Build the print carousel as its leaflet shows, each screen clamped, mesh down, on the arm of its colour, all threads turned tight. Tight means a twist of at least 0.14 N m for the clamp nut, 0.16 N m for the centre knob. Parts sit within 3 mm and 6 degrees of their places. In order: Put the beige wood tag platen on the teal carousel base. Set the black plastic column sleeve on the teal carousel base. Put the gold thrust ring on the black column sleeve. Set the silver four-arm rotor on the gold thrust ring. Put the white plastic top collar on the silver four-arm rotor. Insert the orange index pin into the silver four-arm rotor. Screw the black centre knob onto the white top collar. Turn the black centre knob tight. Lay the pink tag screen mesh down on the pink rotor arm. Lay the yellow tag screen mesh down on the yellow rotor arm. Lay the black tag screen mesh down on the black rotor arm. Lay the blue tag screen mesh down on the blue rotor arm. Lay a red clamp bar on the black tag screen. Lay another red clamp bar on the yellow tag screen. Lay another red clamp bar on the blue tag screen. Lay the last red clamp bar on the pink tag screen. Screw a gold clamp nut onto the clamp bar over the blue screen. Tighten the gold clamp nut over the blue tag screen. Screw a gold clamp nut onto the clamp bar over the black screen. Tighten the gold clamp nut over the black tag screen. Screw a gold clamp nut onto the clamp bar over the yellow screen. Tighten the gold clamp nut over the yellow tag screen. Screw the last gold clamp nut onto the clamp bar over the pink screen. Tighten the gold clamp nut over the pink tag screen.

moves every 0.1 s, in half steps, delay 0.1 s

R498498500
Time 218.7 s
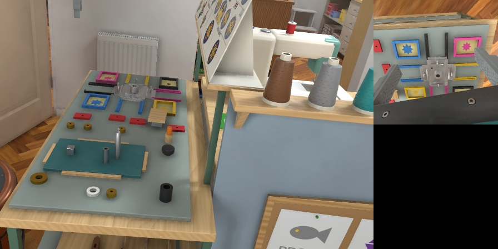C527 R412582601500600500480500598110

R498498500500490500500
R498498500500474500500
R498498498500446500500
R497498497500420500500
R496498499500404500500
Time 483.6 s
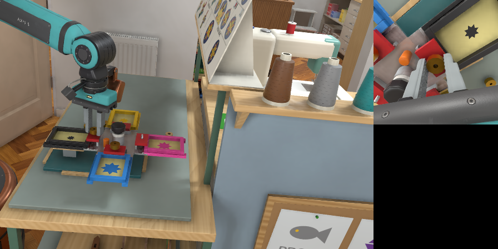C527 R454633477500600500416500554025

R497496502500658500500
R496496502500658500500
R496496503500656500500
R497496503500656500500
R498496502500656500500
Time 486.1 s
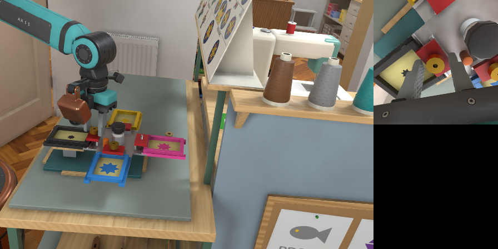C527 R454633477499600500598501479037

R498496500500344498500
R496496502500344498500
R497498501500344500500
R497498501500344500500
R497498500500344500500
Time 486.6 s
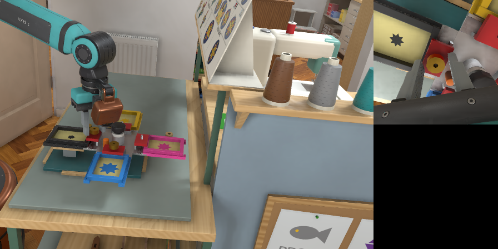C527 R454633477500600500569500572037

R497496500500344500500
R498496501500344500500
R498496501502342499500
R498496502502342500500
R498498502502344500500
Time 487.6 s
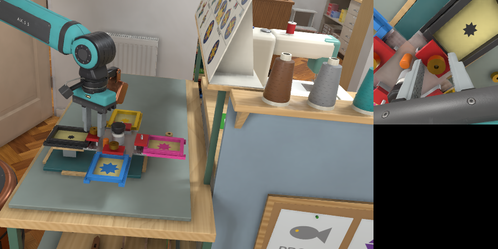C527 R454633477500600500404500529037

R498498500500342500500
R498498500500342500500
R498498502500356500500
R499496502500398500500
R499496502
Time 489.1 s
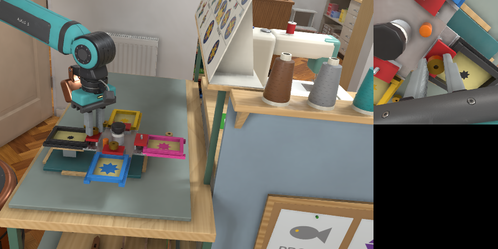C527 R454633477500600500435500424023

R497496500500600500500
R497498500500634500500
R497498500500650500500
R497498501500656500500
R498498501500658500500
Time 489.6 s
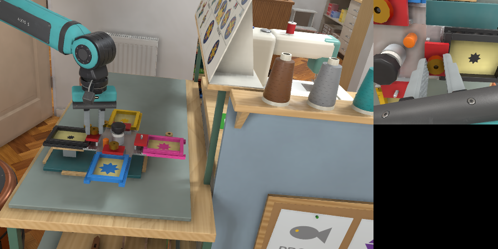C527 R454633476500600500400500491023

R498498500498660500500
R500498500498660498500
R500498500497660499500
R500498500499658498500
R499498501499658499500
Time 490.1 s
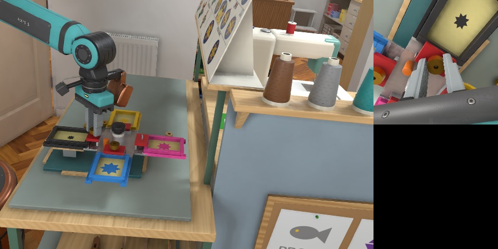C527 R454633476499600500442500581023

R500498500498658499500
R499498502498660499500
R500498500498660500500
R500498500498660500500
R500498500500660500500
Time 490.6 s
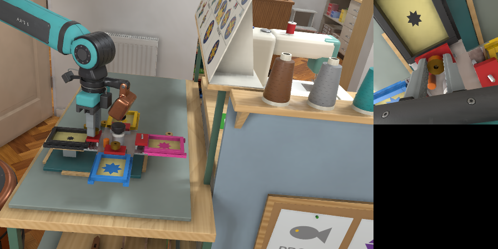C527 R454633476500600500541500591023

R500496500500660500500
R500496500500660500500
R500496500499658501500
R500496500497650501500
R498496499497624501500
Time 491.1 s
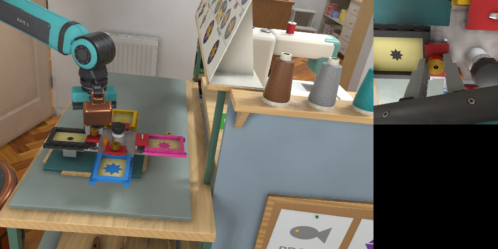C527 R454633476500600500599500512023

R498496500498596500500
R498496500498574500500
R498496500498562500500
R496496501500558500500
R496496501500558500500
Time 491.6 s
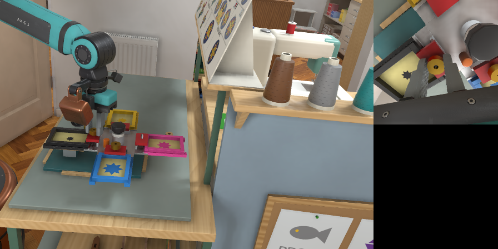C527 R454633476500600500591500459023

R496496500500558500500
R497496499498554501500
R497496499498544501500
R497496500498534501500
R498496501500498500500
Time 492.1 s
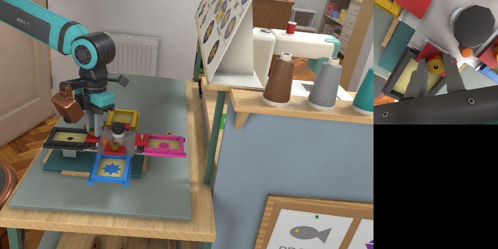C527 R454633476500600500574500433023

hold
hold
hold
hold
R498498504500500500500
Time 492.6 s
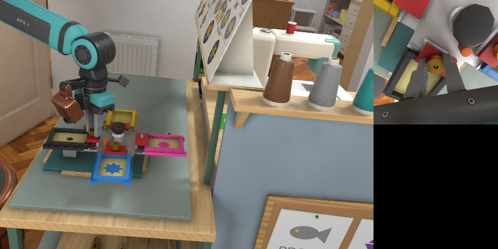C527 R454633476500600500577500436023

R498498507500502500500
R498498510500504500500
R498498510500506500500
hold
hold
hold
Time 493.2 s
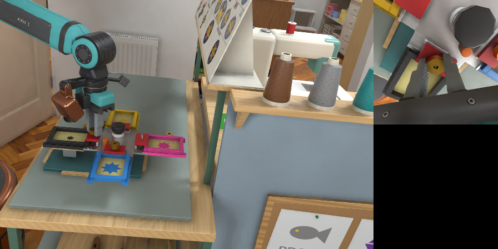C527 R454633477500600500574500433023

R498498504
hold
hold
R499496501500500500500
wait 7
R499496501500500500512
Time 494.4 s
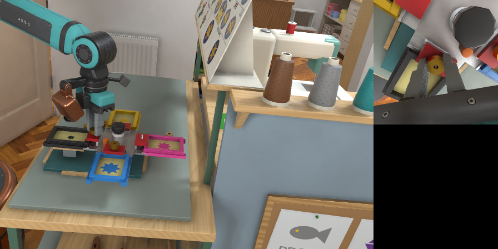C527 R454633477500600500574500433023

hold
hold
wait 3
R496470504501494499500
R495446510501484499500
R489432524500450497500
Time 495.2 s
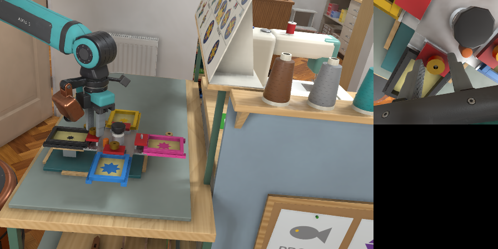C527 R454632477500600500575500433035

R485440537499414498508
R480468552499380498500
R477498561500360500500
R475520566500350500500
R473530567500344500500
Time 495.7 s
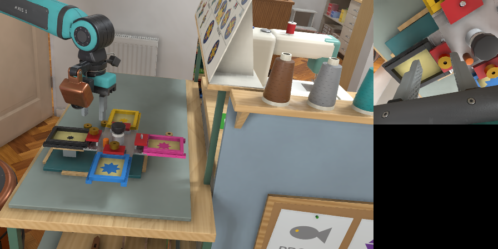C527 R452625485500600500599500489043

R473534566500340498500
R472536568500340498500
R474536567501338498500
R472536568500340500500
R473538568500338500500
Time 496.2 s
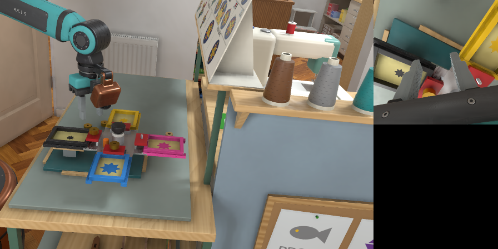C527 R447632497500600500560500580043

R473540567500340500500
R473542568500338500500
R474542568500340498500
R474540566500344498500
R474538561501356498500
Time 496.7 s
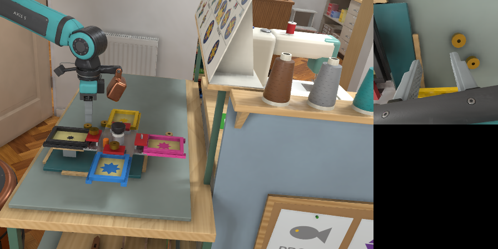C527 R442640510500600500460501592043

R479536550502384501500
R486532535502416501500
R491522521501450502500
hold
hold
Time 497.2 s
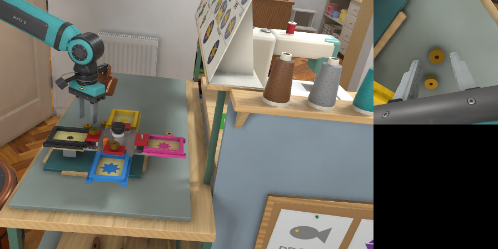C527 R440646517500600500413500549043

hold
hold
hold
R499512503
R501526502500502500500
R501536502
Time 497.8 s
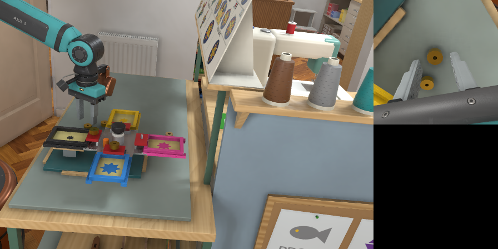C527 R439648518500600500412500547043

R501536502
R498524501
R498514501
hold
hold
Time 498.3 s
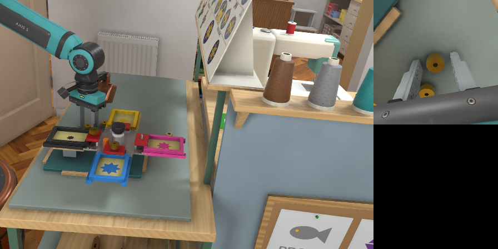C527 R440653518500600500412500547043

hold
R498498501499500498460
R498498501499500498460
R498496501499500498460
R498496501500500500475
hold
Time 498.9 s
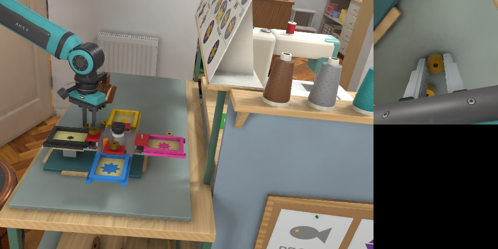C527 R440653518501600500412500547023

hold
hold
hold
R502474499500494500500
R510448493500484500500
R528412476500456500500
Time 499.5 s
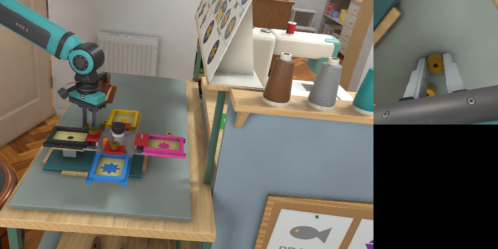C527 R440652518500600500411500546023

R549390459500426500500
R572388441500396500500
R588400430500374500500
R595420423500362498500
R598438420498358498500
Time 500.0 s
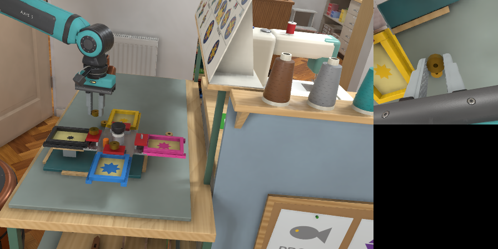C527 R451634509500600501400500493023

R593456424498362498500
R585470431498374499500
R566490446498402499500
R545506465498432499500
R524510481
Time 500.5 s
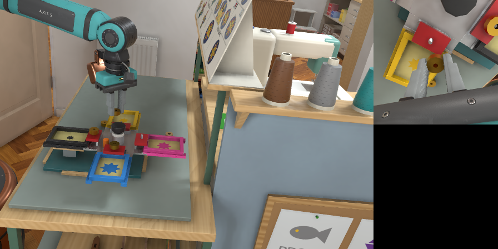C527 R468627496500600501437501423023

R510508493
R502502499500494500500
hold
hold
hold
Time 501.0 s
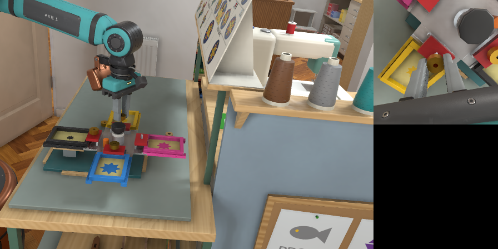C527 R470629494500600501446501416023

hold
R500498500
R500502500
R502506499
R500508500
R498508501
R498508501
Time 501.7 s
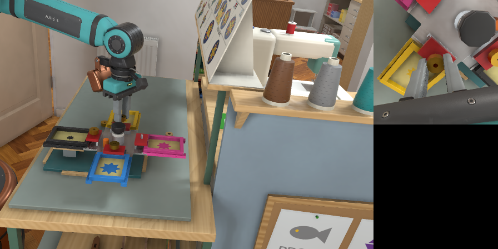C527 R470630494500600501446501416023

R497508502
R498510501
hold
hold
hold
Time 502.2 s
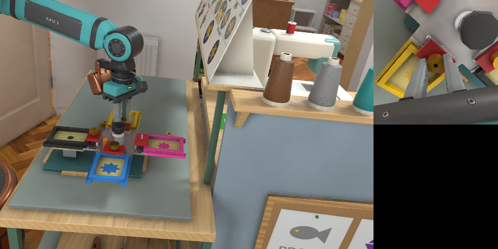C527 R470632494500600501446501416023

R498498501500546500500
R498498501500590500500
R498498501500632500500
R499498501500648500500
R497498500500654500500
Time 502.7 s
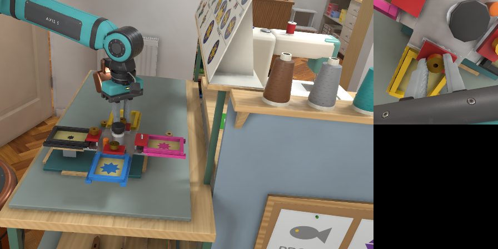C527 R470632494500600500416500446023

R497498501500656500500
R498498501500656500500
R496498502500656500500
R496498501500656500500
R496498501500656500500
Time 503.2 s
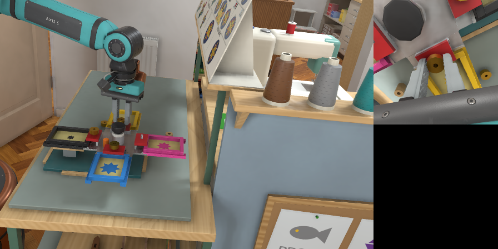C527 R470632494501600500410500543023

R497498502501656502500
R499500501501656501500
R497500500500656500500
R497500501500658500500
R498500502500658500500
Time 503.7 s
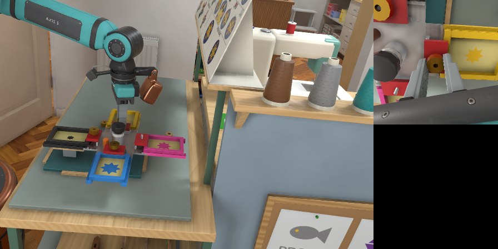C527 R470632494501600500489500599023

R498498502500658500500
R498498502500656502500
R496498502501656502500
R497500502501656502500
R497500503500656500500
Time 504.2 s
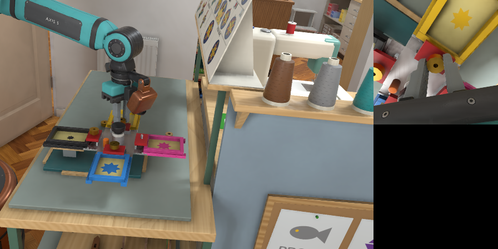C527 R470632494500600500579500561023

R499500502500656500500
R497500501500656500500
R498498502500658500500
R498498502500658500500
R499498502500658500500
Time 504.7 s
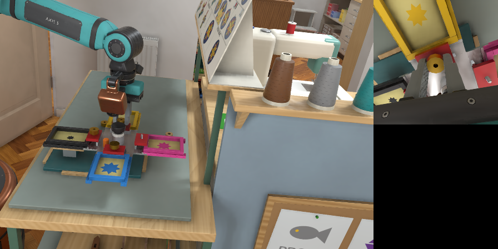C527 R470632494500600500593500464023

R499498503500656500500
R498498501500600500500
R499498502500512500500
R497498501500426500513
R497500501500374500500
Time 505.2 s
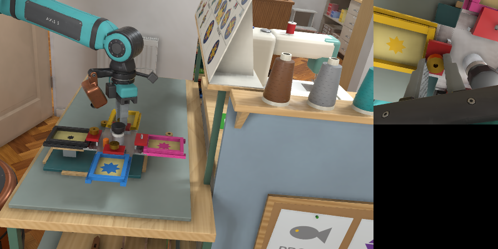C527 R470632494500600500551500414023

R497498501500352500500
R497498503500346500500
R497496502500344500500
R499496503500344500500
R498496502500344500500
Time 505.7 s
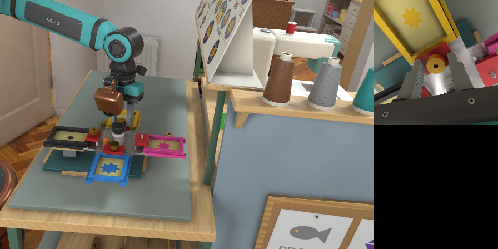C527 R470633494500600500600500492036

R498496502500344498500
R498498502500344498500
R497498501501344498500
R497498500500344500500
R499496501500344500500
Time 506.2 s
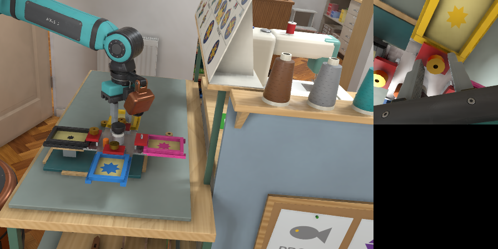C527 R470633494500600500560500580036

R498496501500344500500
R498496501500344500500
R498498500500342500500
R498498502500342498500
R498496501501342498500
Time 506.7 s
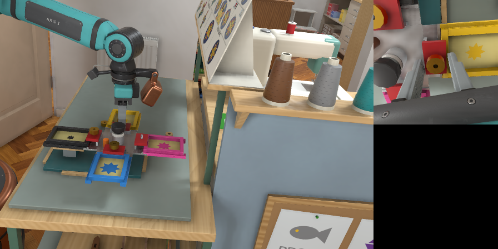C527 R470633494500600500463500593036

R497496501500344500500
R497496500500344500500
R498498501500344500500
R498498501500344500500
R497496503500344500500
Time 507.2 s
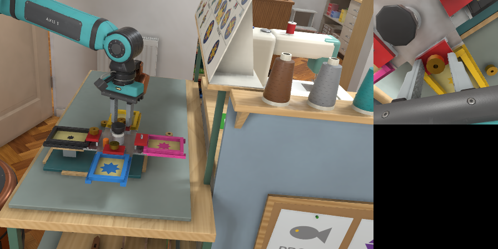C527 R470633494501600500401501516036

R498496502500344500500
R498496502500344500500
R497496501500356500500
R497498501500398500500
R499498501500442500500
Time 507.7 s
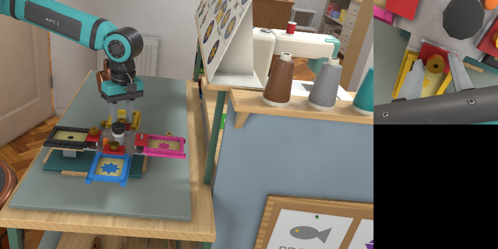C527 R470633494500600501432501426036

hold
hold
R497496502
hold
R497496502498514501464
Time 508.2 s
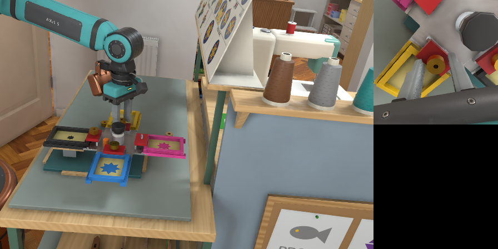C527 R470633494500600501446501416036

R498496501498554501500
R498498501498598501500
R498498501499632498500
R497498500499648499500
R497498500500654500500
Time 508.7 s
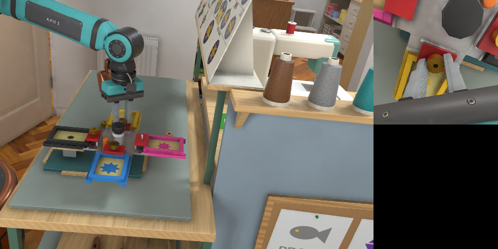C527 R470633494500600500409500458025

R497498501500656500500
R498498500500656500500
R498498500500656500500
R496498501500656500500
R496498500500658500500
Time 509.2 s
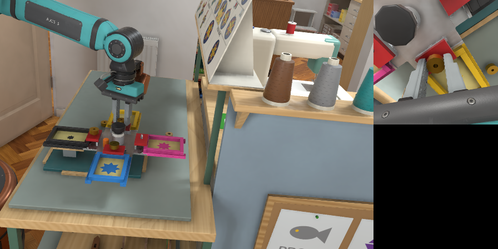C527 R470633494500600500417500555025

R496498501500658500500
R497498500500658500500
R497498501500656500500
R497498501500656500500
R498498502500656500500
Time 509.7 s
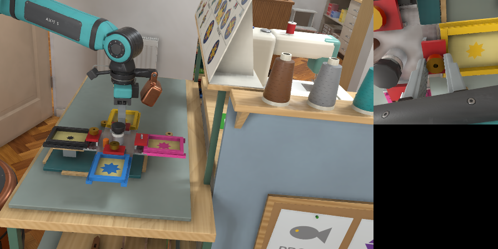C527 R470633493501600500504500600025

R498498500500656500500
R498498500500656500500
R498498501500656500500
R498498501500658500500
R499498502500658500500
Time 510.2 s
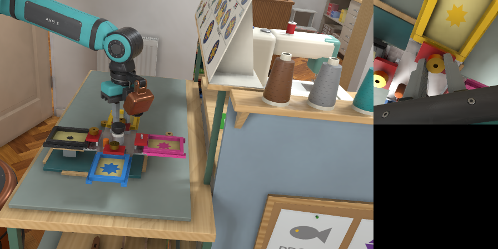C527 R470633493500600500587500549025

R499498502500658500500
R497498501500656500500
R498498502500656500500
R498498500500656500500
R498498501500656500500
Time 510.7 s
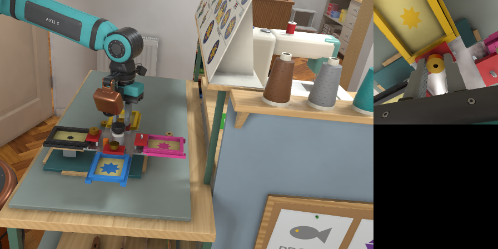C527 R470633493500600500587500451025

R498498501500650500500
R498498501500584500500
R499498502500496500512
R497498501500414500500
R497498501500368500500
